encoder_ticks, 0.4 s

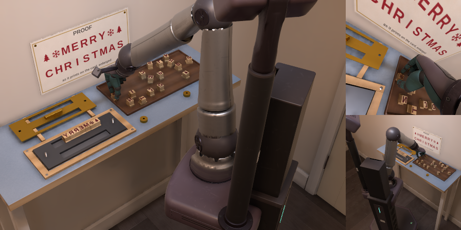R joints 45 14 30 120 -56 20 65, 483 -153 31, 0 0 -100, 83 -56 0, 12, tips 15 27 124, 16 66 125, 7 43 74, -10 40 66, -21 39 60. Torso joints 567. Base. Camera -205 874 1013, 31 -68 -66, -90 -43 2
2559,2209,2390,3411,1408,2272,2790,12,15,27,124,16,66,125,7,43,74,-10,40,66,-21,39,60,567,0,0,2048

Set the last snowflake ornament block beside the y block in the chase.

2546,2213,2376,3415,1384,2265,2816,0,15,35,124,16,57,126,7,43,74,-10,40,65,-21,39,59,567,0,0,2048
